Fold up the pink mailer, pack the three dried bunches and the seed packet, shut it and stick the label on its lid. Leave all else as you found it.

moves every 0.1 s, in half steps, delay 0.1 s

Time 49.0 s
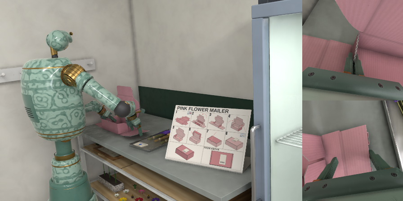C511 R464647742512591541562525426086e454584649 L417647825559571539557497418003e321612769

R479492525517492511500 L504506491498502499500
R477506528509494508492 L505506492501502498500
R478514531
R481514530503498502497 L503506492503502499500
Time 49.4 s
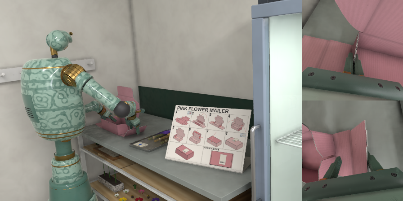C511 R460647747505588548564534431065e453586650 L418647825558571540557500418003e322612769

R482506529502500501500
R483496522
R492476512
R497456505
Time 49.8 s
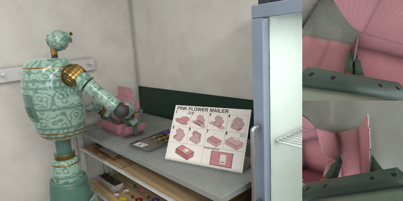C511 R457646751505587548563535431063e452587654 L418646824558571540557500418003e322612769

R491442513e519480507 L499506497500500500500
R481438526500500500507
R470438543
R461444553
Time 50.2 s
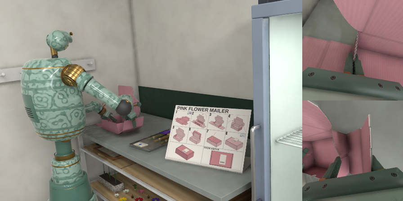C511 R454634756505587548563535431070e455584658 L418646824559570540557499418003e322612769

R457456560
R457468563
R461482558
R466494549500498500496
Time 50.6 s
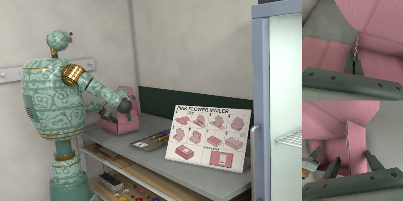C511 R445627769505587548563535431070e454584672 L418646824559570540557500418003e322612769

R476506534
R484514521501500498480
R491520513
R498528503502500504460
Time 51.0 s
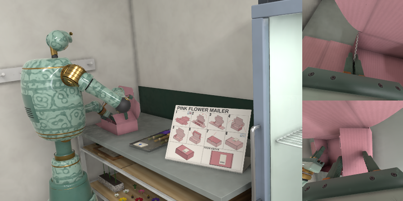C511 R442628774507588547564533430055e452585678 L418646825558570542557501418003e322612768

R508534491502498504460
R521540478502498504460
R534534465501500503500
R540526464
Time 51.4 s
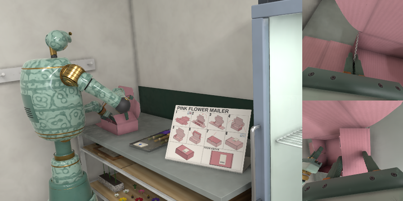C511 R445629769507588546564531430055e453585673 L417646825558570541557501418003e322612769

R540518464
R538518460506498509485
R541522455512498510500
R543526452516496512523
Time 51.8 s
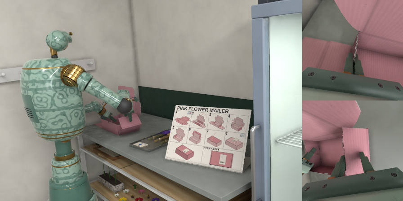C511 R453631760504587549564536432037e456583661 L418646825558570542558501418003e322612768

R538530455519492515500
R532530466522490517510
R521526482525490516500
R508522498524490515490
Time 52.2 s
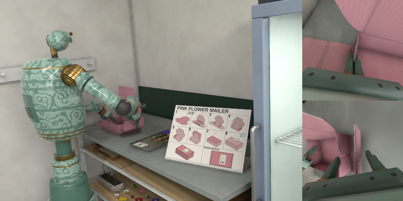C511 R460637752490578562563553443072e454583648 L418646824558570541557500418003e322612768

R497510512519494512500
R486500522513496509485
R480492528
R477490528
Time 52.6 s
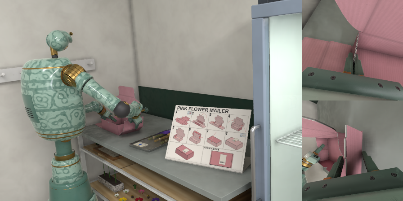C511 R458638756483570569561562451052e453585649 L418646824558570541557501418003e322612768

R473490530495500497500
R475490532488504492500
R474492533483506489500
R474500533484506488500
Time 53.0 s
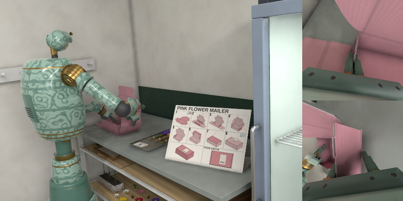C511 R453635762489576564562555445054e454585656 L418646824558570541557501418003e322612768

R474506533484506488500
R476512530488506490500
R484514518494502491490
R491516506499500494497
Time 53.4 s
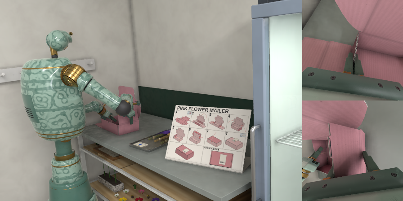C511 R450634768496583556563545437052e453586665 L418646824558570541557501418003e322612768

hold
hold
hold
hold
R491532506490504489500
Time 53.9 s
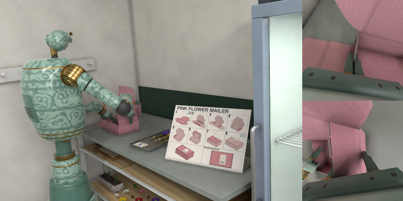C511 R450634768496583555563545436053e453586666 L418646824558570541557501418003e322612768

R492546509480510483496
R495554508481510481500
R501556506485506483490
R503502502502500501490 L503502502500500500500
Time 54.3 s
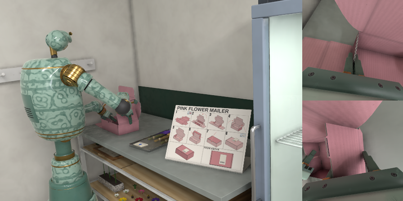C511 R449636768509590543562529427056e451586675 L418646824558570541557501418003e322612768

R501498506506498506490
hold
hold
hold
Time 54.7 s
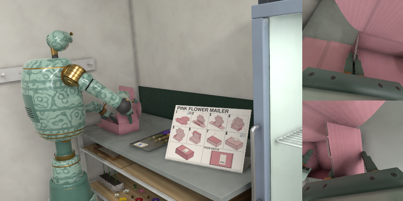C511 R449635769506591541563529428051e452585674 L418646825558570541558501418003e322612768

R501470484505504496490 L497506493497502501500
R498432466505504496497 L497510491497504501500
R505414458505504496505 L494510491
R507426452504502498495
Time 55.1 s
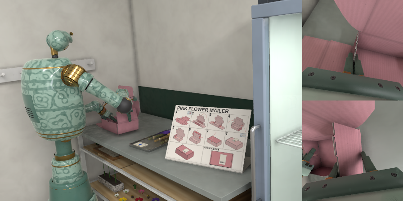C511 R449626764507590543562530428050e456582668 L418646824559570540556500417003e322612769

R528458442507500500500
R550486430509500504488
R560500425513498506500
R564502427516496505484
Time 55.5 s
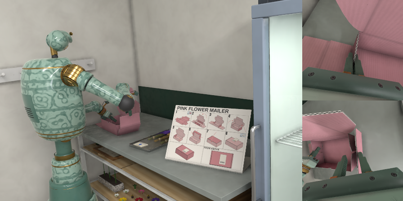C511 R456618750505588548562535430031e459577650 L418646824559570540556500417003e321612769

R564504429516496505500
R560504436513496506500
R536502462508498503500
R512500489
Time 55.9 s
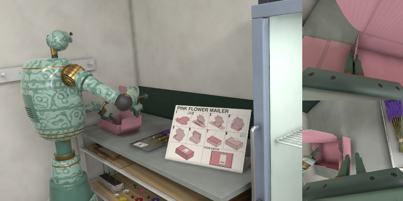C511 R470619736501582557562544436015e458571633 L418646824559570540556500417003e321612769

R500500500500500500500
hold
R500500500
hold
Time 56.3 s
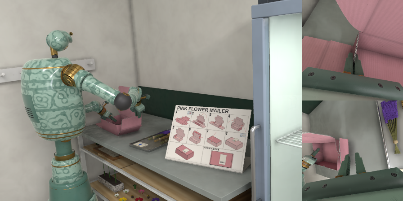C511 R470619735500582558563545436015e458571633 L418646824559570540556500417003e321612768

hold
hold
R497502501
hold
R500500500
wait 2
R486530510501500503500
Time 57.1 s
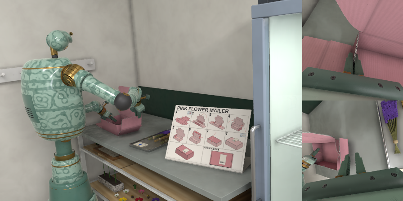C511 R470619735500582558563545436015e457571633 L418646824559570540556500417003e321612768

R473560523
R468572527501500503500
R468564527501500503518
R471542531501500503500
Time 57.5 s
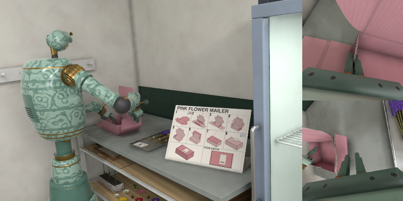C511 R465629739499582558562546436015e455577636 L418646824559570540556500417003e321612768

R476518537502500501527
R481506538502500501500
R482504531502500501512 L498510499
R487504525503498502500
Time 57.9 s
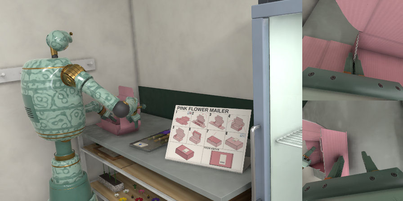C511 R460635746497581559561548437050e453583643 L418646824559571540556500417003e321612768

R489508521505496503510
R495514516512494508500
R498520511519492515490
R496512514519492512500
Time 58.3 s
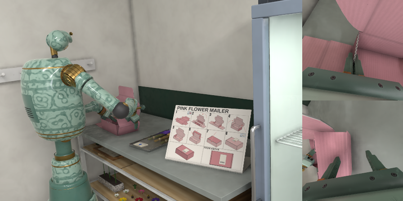C511 R457637751493577563561553441073e452585646 L418646824559571540556500417003e322612768

R490502520513496506481
R483494527505498503500
R479492532
R477492533493502496500
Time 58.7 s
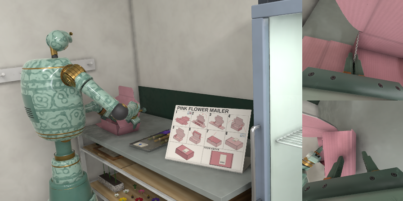C511 R455637756485570570559563450052e450588648 L418646824558571540556500417003e322612768

R478492531487506491500
R478494531483506489500
R479496529481506488503
R481500530481508488500
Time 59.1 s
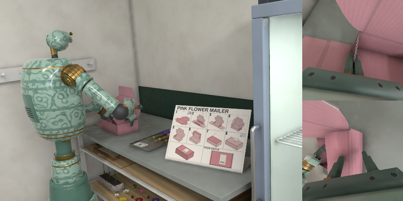C511 R450636762492577564561555442052e450589657 L418646824559571540556500417003e321612769

R483502527485506490500
R488502519492504495500
hold
hold
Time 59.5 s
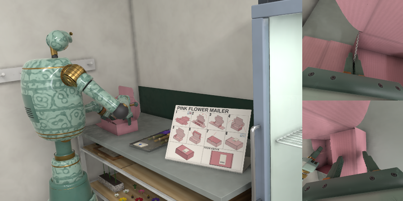C511 R447636767499582557561546435055e449590664 L418646824559571540556500417003e322612768

hold
hold
hold
R501518506487504491497
R502532508475510484500
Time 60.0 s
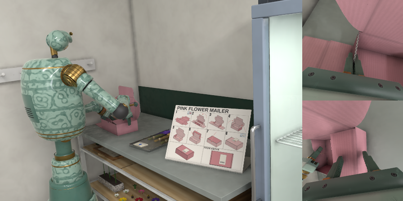C511 R447636767498582557561546435055e449590664 L418646824559571540556500417003e321612769

R505530508476510482500
R506524506483508486495
R509520504483508489500
R512520503481508488495
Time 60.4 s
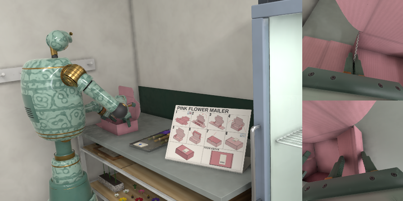C511 R447642768511589543560529426048e447591673 L418646824559571540556500417003e322612768

R514528504478508486500
R516536505475510484497
R515536507476510485500
R511532505481508488500
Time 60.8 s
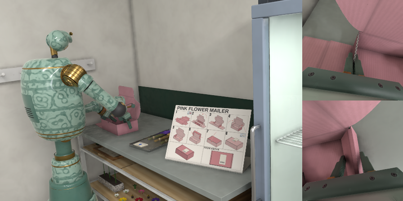C511 R450648769524594525557508418040e442591685 L418646824559571540556500417003e322612768

R506520502490504494500
hold
hold
hold
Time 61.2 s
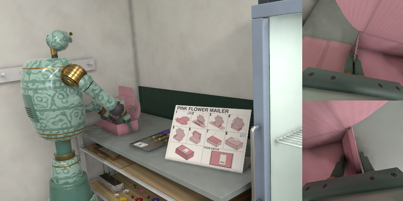C511 R451652769528594519555500416040e441591688 L418646824559571540556500417003e322612768

hold
R503500499500500500487
R505500496
R507500493500500500478
R508500488
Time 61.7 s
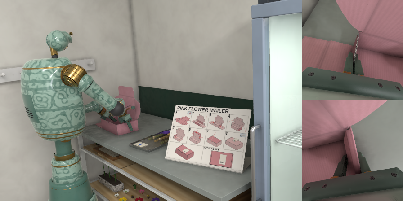C511 R452651769528594519555501416028e441592687 L418646824559571540556500417003e322612768

R508502488498500496490
R510500492
R512500496500500496490
R514500500505502489500
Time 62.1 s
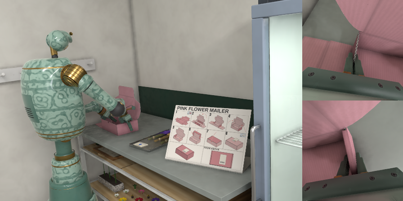C511 R453651768529594520555501416015e442592685 L418646824559571540556500417003e322612769

R512498503509502482500
R511500505510502480497
R511502505509500482500
R508508505
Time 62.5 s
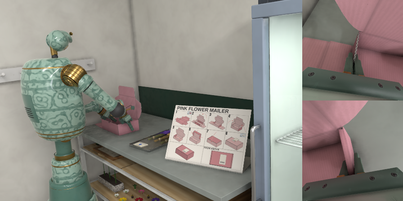C511 R455651768539589525555500416010e442593683 L418646824558571540556500417003e322612768

R505516503503502495500
R505522503
R503524502
R504524500
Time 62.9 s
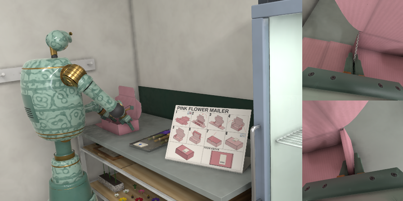C511 R455651768541587527555500416010e441593683 L418646824558571540556500417003e322612769

hold
R504526500
hold
hold
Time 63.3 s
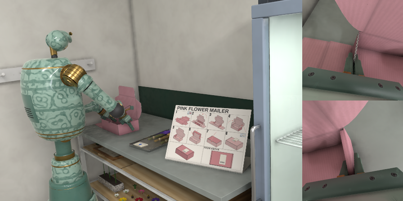C511 R455651768541587527555500416010e441593683 L418646824558571540556500417003e322612769

R502514501e503498499
R500504500500500500500 L498508499499500502523
R500502500 L498506499
R504500498 L497496493
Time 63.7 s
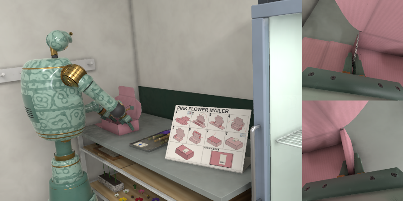C511 R455651768540588527555500417010e442592683 L418647824558571540556500417026e322612768

R517500478 L490464467495504504500
R532502454 L485432443491506511508
R538502441 L485424445487504520500
R538502441 L488434464482502529517
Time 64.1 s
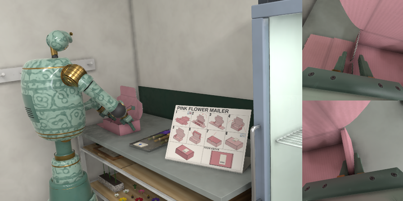C511 R460651762540588526555500416009e446592675 L416637816555576535554499416034e325612763

R537502443 L484460492478504526500
R538504444e522484443 L477488514478506519533
R537502446e521482445 L473508516479506515500
R536502444e516484446 L475524510477506514530
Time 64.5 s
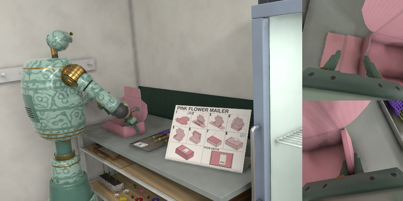C511 R467651751540588526555500416009e449590666 L412631814543588522552496415080e334611763

R523502465 L476556504479504510500
L478578505487504506500
L483556504493502503500
L494518501
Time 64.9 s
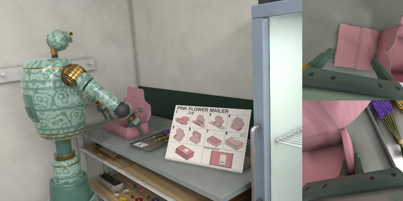C511 R472651743540588526555500416009e452587658 L406644816536593506549487414110e333610767

hold
hold
hold
L498500499
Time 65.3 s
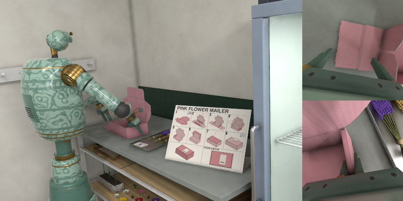C511 R472651743540588526555500416009e452587659 L406644816536593506549487414110e333610767

hold
L499498497
hold
hold
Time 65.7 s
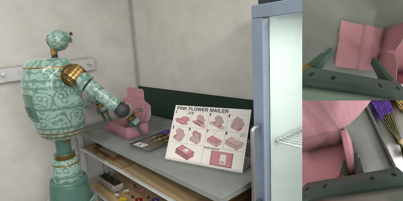C511 R472651743540588526555500416009e452587659 L406644816536593506549487414110e333611766

hold
R500502500507500500500 L524514511500498500500
R501502498511500502500 L543528518
R500504500509500504500 L532532513
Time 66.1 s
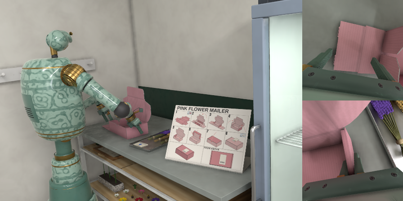C511 R472650743539588528554503416009e452587657 L411647818536593506550487415110e336609769

R500504500508500503500 L512528503
L506514490497500498500
L507500485493502496490
L505484489488506492500
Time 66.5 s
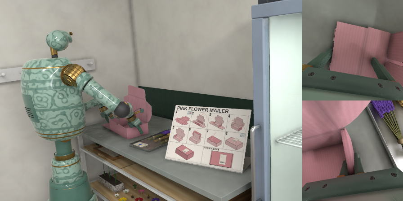C511 R472651743538588530554505416009e452587656 L413651817537593504550484415102e336609770

L505472489484508488484
R497502505502500497500 L507472485481508485500
R492502509501500498500 L515480476480510487484
R492502509501498498497 L520494472485508490500
